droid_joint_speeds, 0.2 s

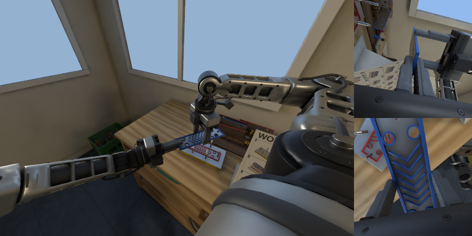R joints 81 92 -77 132 -88 92 -31, 294 -350 999, 0 0 -100, -95 32 0, 57. L joints 86 -9 -127 74 -123 -44 121, 326 -265 990, -31 -95 0, 0 0 100, 5. Torso joints 439. Base. Camera 105 -58 1328, 60 -54 -59, -67 -75 0

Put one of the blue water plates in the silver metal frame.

[0.00, 0.01, 0.00, 0.01, -0.02, 0.00, 0.01, 0.57, 0.02, -0.01, -0.01, 0.00, -0.01, 0.00, 0.02, 0.77, 0.000, 0.000, 0.000, 0.00]
